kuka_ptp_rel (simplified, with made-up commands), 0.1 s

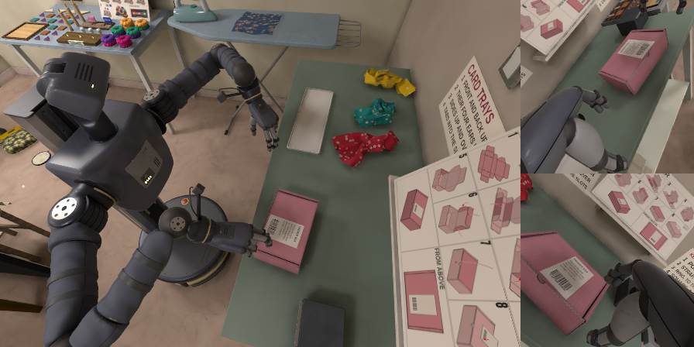R joints 93 55 -80 130 49 -75 68, 525 -149 942, 31 6 -95, 93 18 32, 80, tips 15 -1 124, 24 94 126, 6 95 125, -10 40 66, -21 39 60. L joints 102 69 -79 122 95 -68 23, 463 204 966, -1 -8 -100, -83 56 -4, 79, tips 15 0 125, 23 -94 126, 6 -94 125, -10 -40 66, -21 -39 60. Torso joints 529. Base. Camera 643 -344 1605, -19 53 -83, 96 26 -6

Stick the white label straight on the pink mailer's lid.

R: PTP_REL {A1 0.75, A2 2.98, A3 1.18, A4 -1.35, A5 7.06, A6 2.04, A7 -6.86}
